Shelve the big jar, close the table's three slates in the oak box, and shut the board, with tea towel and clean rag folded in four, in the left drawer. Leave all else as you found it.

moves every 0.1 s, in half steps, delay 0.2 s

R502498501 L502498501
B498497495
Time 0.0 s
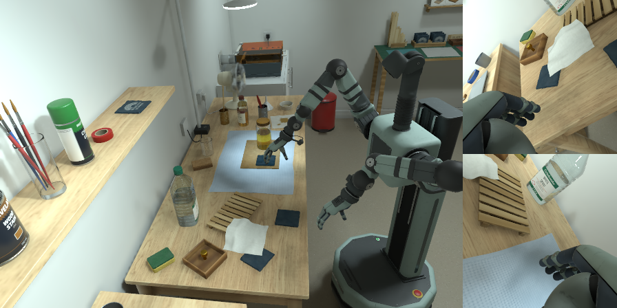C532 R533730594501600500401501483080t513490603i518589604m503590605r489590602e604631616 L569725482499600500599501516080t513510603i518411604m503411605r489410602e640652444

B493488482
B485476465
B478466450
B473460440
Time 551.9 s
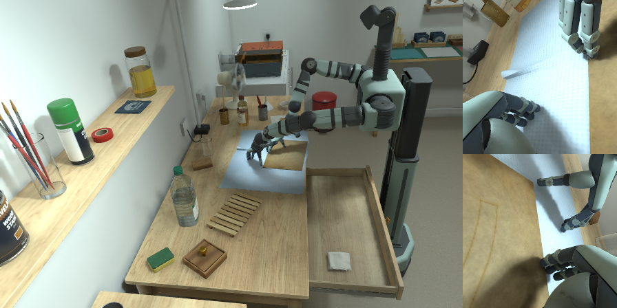C532 R542761666501598521406507468080t512489603i518590604m503590605r489590602e591652694 L509760641503600494548493413080t512511603i518410604m503410605r489410602e569676587

R524504492i501493502 Lm500501501
R526504492i501492502
R526504492i501491502
R524504492i501491502
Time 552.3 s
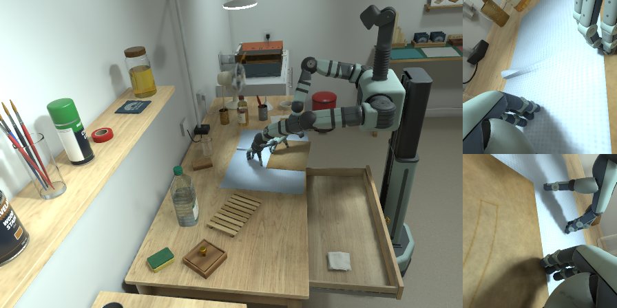C532 R546761664501598521406507468080t512489603i518589604m503589606r489590602e591651693 L509760641503600494548493413080t512511603i518410604m503410605r489410602e569676587

R524504492i501491502 Lm501501501
R526506492i501491502
R525506494i501490503 Lm500501502
R525504494i501489502
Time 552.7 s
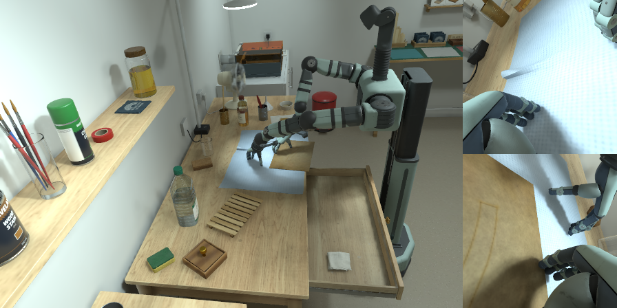C532 R551760662500598520406507468080t512489603i517585605m504588606r489590602e591650693 L509760641503600494549493413080t512511603i518410604m503410605r489410602e569676587

R520504494i501490502m500501499 Lm500502501
R515506496
Ri502494501
Rm499501500
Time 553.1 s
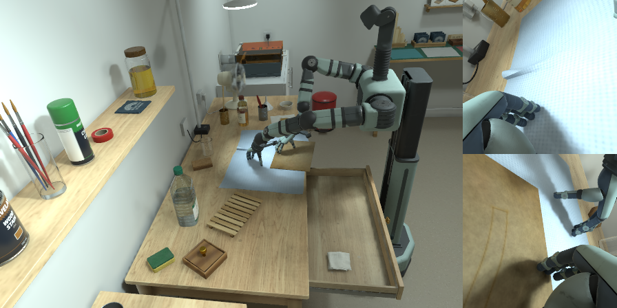C532 R554760661500598520406507467080t512489603i517580606m504588605r489590602e591650692 L509760641503600494549493413080t512511603i518410604m503410606r489410602e569676587

Ri502495501
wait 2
R509506500i502496501
R512506497
R515504496503498495500
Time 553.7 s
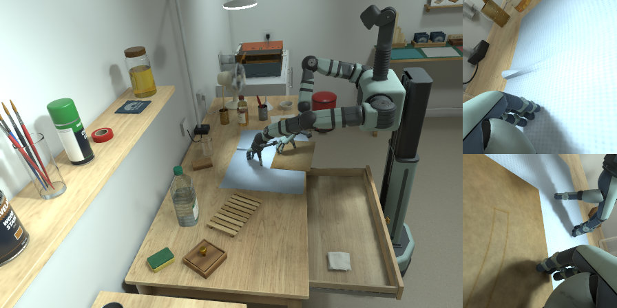C532 R555760661500598520406507468080t512489603i517580606m503590605r489590602e591649692 L509760641503600494549493413080t512511603i518410604m503410605r489410602e569676587

R518504495i502496501
R519506493
R519506493500498496500
R516504494i502496500
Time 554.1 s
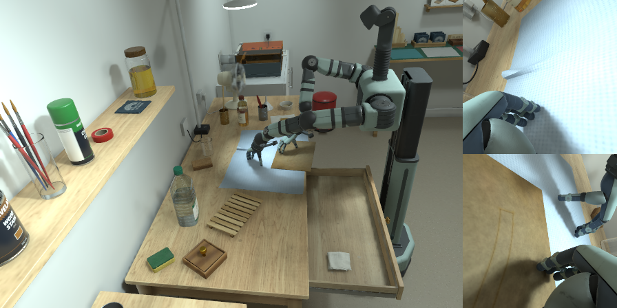C532 R558760660501598521406508467080t512489603i517582606m503590605r489590602e591649691 L509760641503600494549493413080t512511603i518410604m503410605r489410602e569676587

R512504497
Ri502496500 Lm500501500
Ri502496501
hold
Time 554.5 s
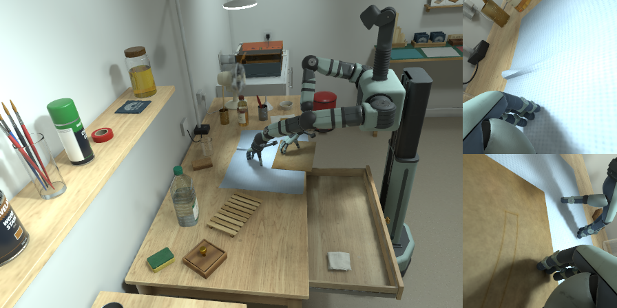C532 R560760659502598521406509466080t512489603i518581606m503590605r489590602e591649691 L509760641503600494549493413080t512511603i518410604m503410605r489410602e569676587

hold
R504490500502500496500i501495501 L505492498497500496500
R504476500i501496501 L505476498495498496500m500502501
R500466500i500503500 L504464497m500501500
R502464501i499510498 L505464498498498499500t500498501i500502501m500502500r500501500
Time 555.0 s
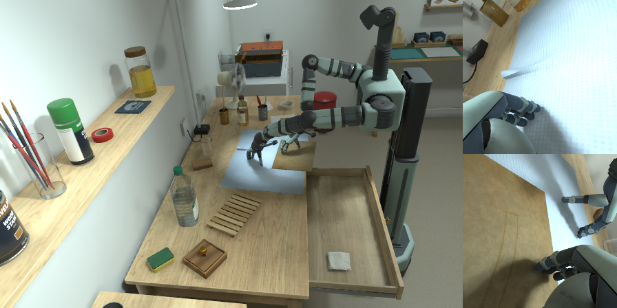C532 R560758659503598521406510466080t512489603i519578607m503590605r489590602e592646691 L509758641505600492549491413080t512511603i518410604m503411605r489410602e569674587

R503476504500502500500i499510497 L505472498501492498500t500495501i500505501m500505499r500505500
R500488509t501501500m500499500r500499500 L505482498504484495500t500492501i500508501m500508500r500508500
R501494516497502501500 L504486495508476493500t500489501i500510501m500510500r500510500
R501494521496504500500t500501500i500502499 L508484493511468492500t500490500i500510500m500511500r500511500
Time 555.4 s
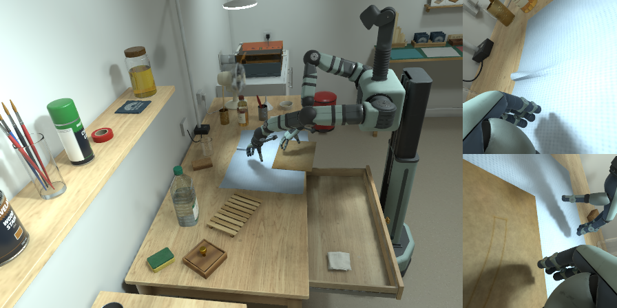C532 R560753660503598521406510467080t512489603i518585605m503590605r489590602e594642692 L509752641507600494554491416079t512507604i518416605m503416605r489415603e569669585

R502492523496504500500m500499500 L510480494512464493500t500493500i500511500m500511500r500511500
R505490522496504503500t500501500m500498500r500499500 L510480494514464494500i500511500m500511500r500511500
R505490522496504503500t500501501 L510482494515464492500t500497498i500506500m500505500r500506500
R502490523496504500500i500502499r500498500 L510484494513464491500t500494500i500504500m500505500r500504500
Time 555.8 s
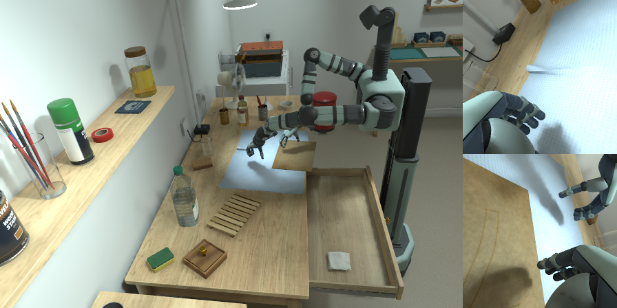C532 R560751665503598518405509470080t513491603i518584606m503588605r489589602e596640698 L511749640513599506573494432055t512496605i518429606m503429605r489428603e568666577

R500492522496504500500t500501501 L509484495513466491500t500495500i500503500m500503500r500504500
R502492523m500499500 L511486496515466492500t500495500i500503500
R502490523496502500500 L512486494515466492500t500496500
R502490523495504502500t500502500m500498500r500499500 L512488494515466492500t500499500e501510474
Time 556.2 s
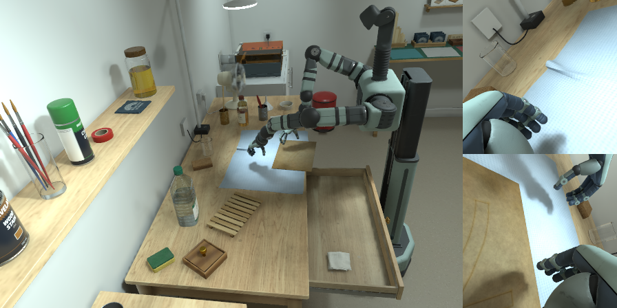C532 R560749670503599515404507472080t513492604i518583606m503587605r489587602e598639703 L512746639516597520588495453045t512491605i518433606m504434605r489433603e568665571

R503492521495504502500i500503499 L511488496516466490500t501494500i500504500m500502500e501510479
R503492521497504501500r500499500 L512490497516466490500t500499500i500501500m500501500e501514479
R502492523497504501500i500502499 L512490497516466490500t500498500i500501500e503510479
R502490523496504500500t500501500i500503499m500499500r500499500 L513492495516466490500i500498500m500499500e502512483
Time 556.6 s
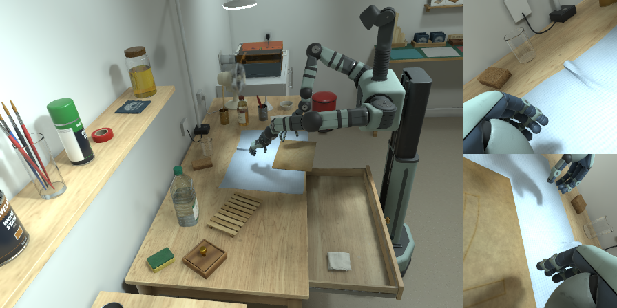C532 R561748675503599512404506474077t513494604i518583606m503585605r489586602e602638709 L514743639516592536597492477038t513487605i518436606m504435605r489434603e569666564

R502490523496504500500i500502499 L514490498517466493500e501510485
R503490521495504502500i500504499m500498501r500498500 L513490500518466491500e502510486
R503492521t500502501i500503499m500499500 L513494500518468491500
R502492523497502501500i500504499m500498500 L514496498518468491500
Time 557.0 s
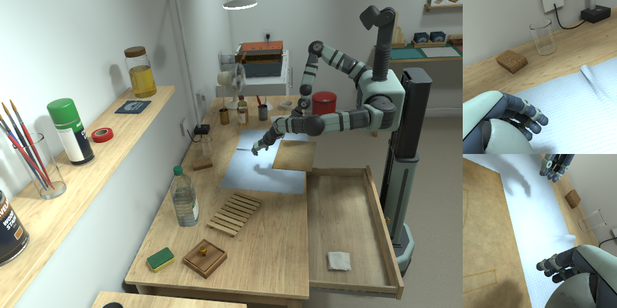C532 R561746680503600508403504477076t513495604i518582606m503584605r489585602e605637715 L517741639511585551599486501040t513487605i518435606m504435605r489434603e570668560

R500490522496504500500t500501500i500499499r500499500 L514496498518468491500
R502490523496504500500t500506501i500501500r500499500 L513496500519468489500
R502492523495504502500t500500499 L515496501520468490500
R503492521495504502500t500501500i500498500m500499500r500498500 L513496500520468492500
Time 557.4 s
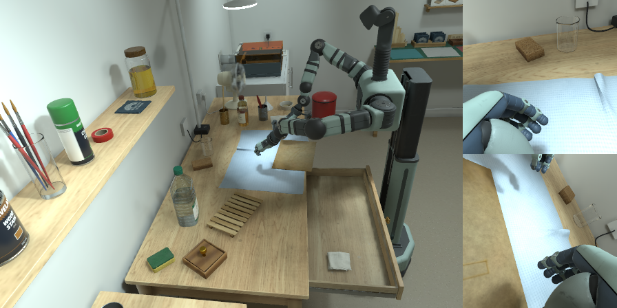C532 R561744685503600505402504479073t513497605i518584606m503583605r489583602e609637720 L519740639503577564595477523040t513487605i518435606m504435605r489434603e570670557

R503490521497504501500t500502500m500498500 L513498500520468492500
R502490523497504501500t500510501i500493501m500496500 L515500501520468490500
R502492523496504500500t499500500i500503499m500499500r500499500e519506525 L514500502520468490500
R500492522497504501500t500498499i500504498m500499500r500499500e516506521 L514500502522468491500
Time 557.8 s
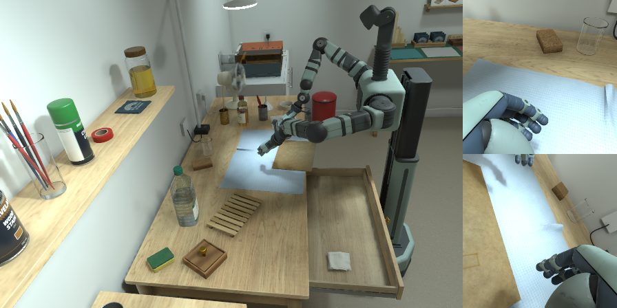C532 R561742689502600502402502482066t513500605i517578607m503581605r489582602e614636725 L521739640491566574585466540040t513487605i518435606m504435605r489434603e571673555

R499494521499504502500i500506498 L516500503522470491500
R496494522500506500500t500499499i500504498m500499500r500498500 L516500503522470491500
R496494522500506500500i500504498 L513502504522470491500
R497494521500506500500t500501500m500498500r500498500 L515504505522470491500e503532504
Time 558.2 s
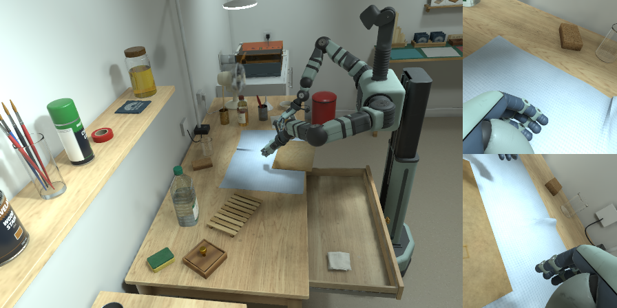C532 R560741695501600501401501486068t513499604i517579607m503580605r489581602e617637729 L524739641477554581571452552040t513487605i518435606m504435605r489434603e571677555

R497494521500506500500t500506501i500506499 L515502505524470492500e504530502
R496494522500506500500t500513501i500502500m500497500r500498500 L516504503524470492500e503524504
R496496522500506500500t500501500i500504498m500499500 L515504505524472492500e503522508
R497496521500506500500t500498500i500498499m500499500r500498500 L515506505524472492500e505528509
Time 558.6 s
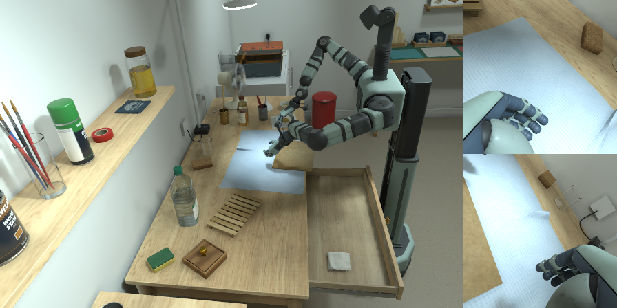C532 R559740699501600500400501490063t513504605i517582606m503578605r489579602e619636730 L526740642462542582555438557040t513487605i518435606m504435605r489434603e572683555

R497494521500506500500i500496499 L513504506524470492500
R496494522500506500500t500503500i500503499m500499500 L514506507524472492500
R496494522500506500500t501515499i501500500m500496500 L514506507526472492500
R497494521500506500500t500501500i501506499m500498500r500498500 L514506507528472493500
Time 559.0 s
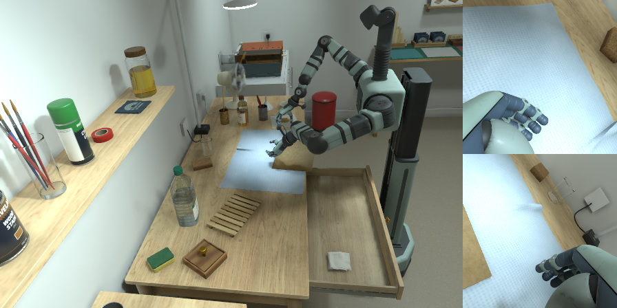C532 R558739705502600500400502495062t513503605i517578607m503577605r489577602e621636732 L528741643447530579538425554040t513487605i518435606m504435605r489434603e573689557

R495494520502506501500i500499499 L514506507528472493500
R495494520502506501500i500496499m500499500r500498500 L514506509526474492500
R497494521500506500500t500498500i500493500 L512508508526474492500
R496496522t500509500i500500501m500498500 L512510508528474493500
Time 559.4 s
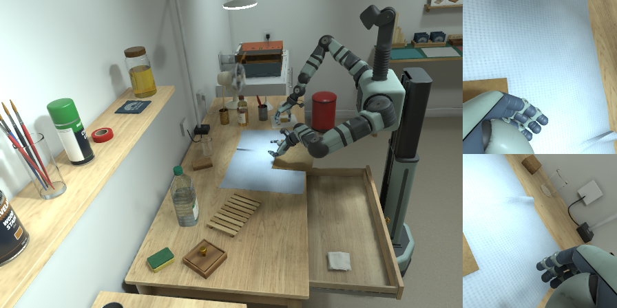C532 R556738709501600501400501499059t513506605i518580606m503575605r490575602e622636732 L531742645432518571523413544040t513487605i518435606m504435605r489434603e574695559

R496496522500504500500t500499500i500502500m500499500r500499500 L513508511529474494500
R497494521500506500500t500500499i500499499m500499500r500498500 L513508511529474494500
R497494521500508500500i500495499 L512510508529474494500
R497494521502506501500t500499500r500498500 L512510508529476494500
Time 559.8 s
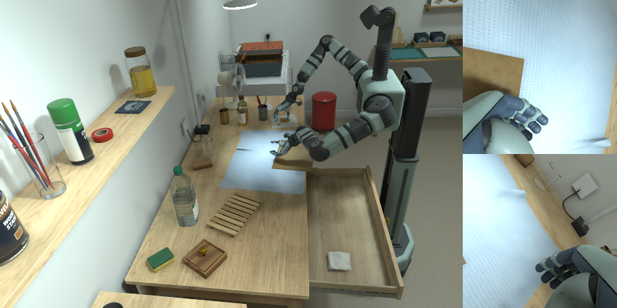C532 R555738714502600500400502503056t513507605i518578606m503573605r490574602e624636733 L532744647420508559511404527040t513487605i518435606m504435605r489434603e576701560

R497494521502506501500t500510500m500496500 L511508510529476494500
R495494520500506500500t500501500m500499500 L510510511528476493500
R497494516i500497500m500499500r500499500 L507508508524480496500
R499496511500504500500 L506504505517488497500
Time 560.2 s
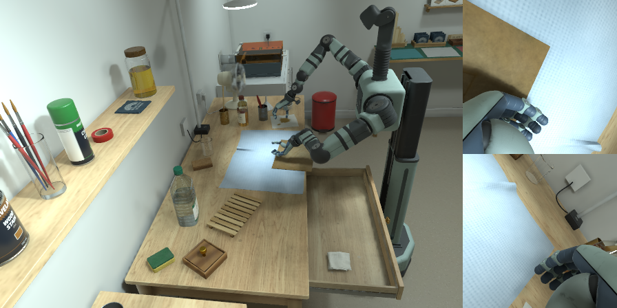C532 R554737719502600500400502508048t513512605i518574606m503571605r490572602e625636734 L534747649410501544502400507040t513487605i518435606m504435605r489434603e578705563

R500496504 L504502502509494500500
hold
hold
hold
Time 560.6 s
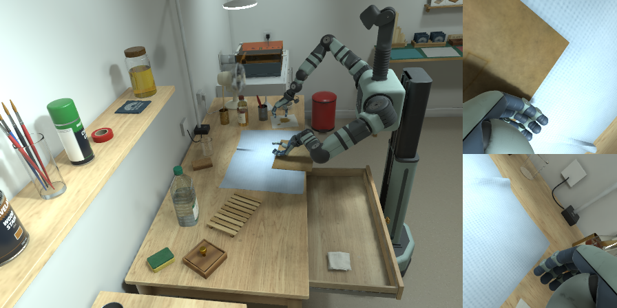C532 R554737721502600500400502510051t512508604i518572605m503571605r490572602e625636734 L535747650408498538501400499040t513487605i518435606m504435605r489434603e578705564

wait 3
R502500496 L500498496
hold
R502498496
hold
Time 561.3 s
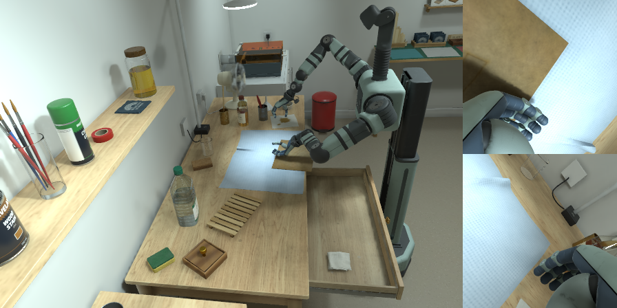C532 R554737721502600500400502510051t512508604i518572606m503571605r490572602e625636734 L534747649408498538501400499040t513487605i518435606m504435605r489434603e578705564

hold
B497500500
B488500500
B476500500
B464500500
